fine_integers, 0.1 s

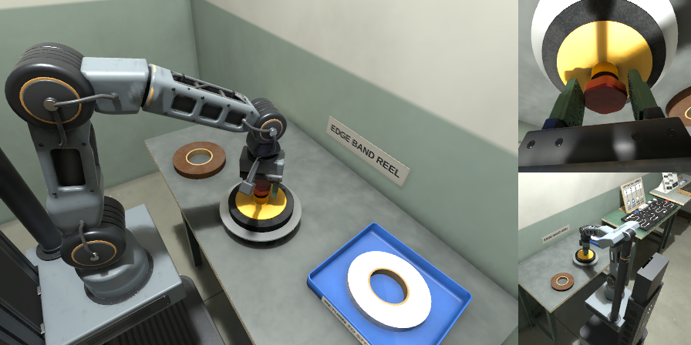R 419 -78 928, 0 0 -100, -75 66 1, 55. Base. Camera 136 -482 1421, 42 62 -67, 84 -55 2
41916,-7770,92783,13018,-28559,-71,5474,0,0,0

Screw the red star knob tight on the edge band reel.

41927,-7756,92794,19507,-24575,-60,5473,12,-1,-1
